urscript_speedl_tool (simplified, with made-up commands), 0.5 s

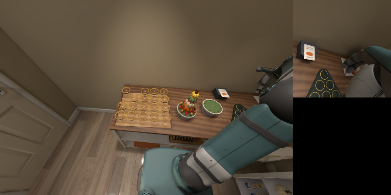R 670 409 419, 8 100 -4, 72 -3 69, 92, tips 15 -7 124, 21 100 125, 4 100 126. Base. Camera 858, 0 77 64, 100 0 0

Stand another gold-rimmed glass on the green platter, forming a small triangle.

speedl(in_tool([0.221, -0.112, 0.009, -0.04, 0.10, -0.21]), a=5)
rq_move(11)
set_thumb([0.000, 0.000, 0.000])
set_index([0.000, 0.000, 0.000])
set_middle([0.000, 0.000, 0.000])
set_base([0.000, 0.000, 0.000])
